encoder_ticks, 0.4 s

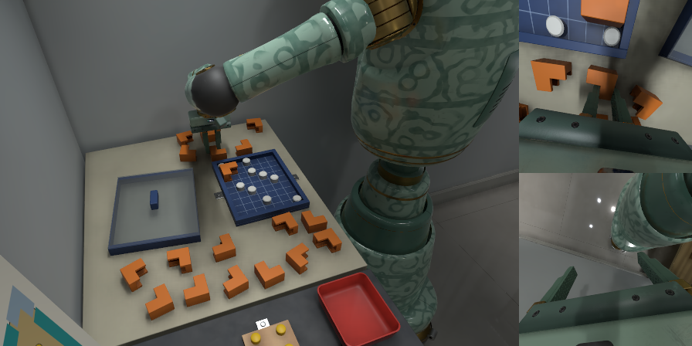R joints -9 58 -45 122 65 -89 79, 131 -282 696, -26 4 -96, 3 100 3, 110. L joints 63 50 -84 91 92 -83 32, 462 292 778, -1 -1 -100, 59 81 -1, 22. Torso joints 335. Base. Camera -202 898 1410, 48 -60 -64, -78 -63 0
1943,2705,1539,3432,2787,1036,2944,110,2770,2613,1087,3082,3094,1099,2412,22,335,0,0,2048

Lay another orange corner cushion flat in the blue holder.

1944,2705,1539,3433,2787,1035,2945,110,2810,2684,1095,3190,3146,1038,2461,19,335,0,0,2048
